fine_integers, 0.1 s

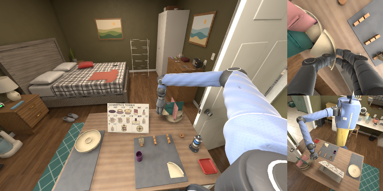R 738 -538 188, 1 -5 -100, -51 86 -5, 0, tips 0 -9 176, 15 10 178, -15 10 177. Head -26 34. Camera 124 -69 913, 75 -35 -57, -43 -90 -2
73835,-53794,18792,8356,-30215,850,0,0,-945,17595,1517,991,17803,-1517,1013,17745,-4463,5967

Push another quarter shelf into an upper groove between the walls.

75473,-56094,17763,6498,-30722,1140,0,0,818,16731,1517,-462,17198,-1517,-342,17087,-4452,5967
